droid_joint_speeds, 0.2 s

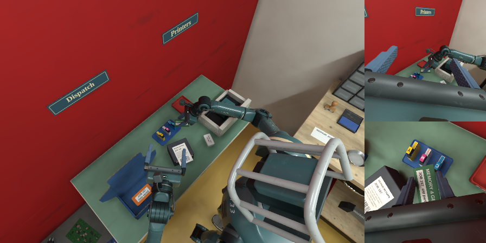R joints 32 47 -31 98 -119 67 -9, 547 -255 134, 47 34 -81, 59 -81 0, 42. L joints 36 23 -17 140 -122 66 1, 400 25 449, 52 -85 -7, -85 -51 -14, 110. Torso joints 500. Base. Camera 182 242 1141, 30 -43 -85, -81 -58 0

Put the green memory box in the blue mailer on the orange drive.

[0.00, 0.00, 0.00, 0.00, 0.00, 0.00, 0.00, 0.65, 0.00, 0.00, 0.01, 0.00, 0.01, 0.00, -0.01, 0.00, 0.000, -0.027, 0.163, -0.11]
